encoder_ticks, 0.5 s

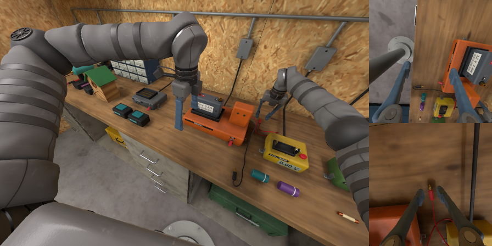R joints 84 24 -77 38 -137 104 -5, 743 -319 42, 10 -3 -99, -25 -97 0, 36. L joints 112 32 -92 112 -110 111 -64, 451 85 217, 9 -1 -100, 95 -30 9, 110. Camera 100 18 530, 69 15 -70, 22 -98 0
3003,2316,1167,2477,488,3236,1990,36,3327,2413,1005,3321,802,3310,1323,110

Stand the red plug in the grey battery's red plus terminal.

3036,2319,1153,2483,491,3273,1976,36,3327,2413,1005,3321,802,3310,1323,110
